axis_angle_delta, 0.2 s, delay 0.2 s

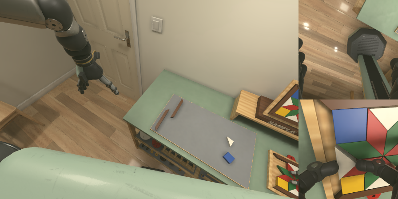R 245 -740 27, 7 15 -99, 35 92 17, 22, tips 0 -22 129, 23 82 143, 0 18 130, -23 82 143. L 426 286 321, 0 0 -100, 0 -100 0, 126, tips 0 76 145, 23 -74 147, 0 -74 147, -23 -74 147. Base. Camera 125 10 732, 57 10 -82, 17 -99 0

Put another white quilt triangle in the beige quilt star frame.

right position: -0.1 0.0 -0.2; rotation: 0.14 0.18 0.97 0.5; gripper: 2.5; thumb: 0.0 -0.1 0.0; index: 0.0 0.2 -0.1; middle: 0.0 0.2 0.0; ring: 0.0 0.2 -0.1
left position: 0.0 0.0 0.0; rotation: -0.80 -0.60 -0.08 0.1
base: 0.0 0.0 0.0
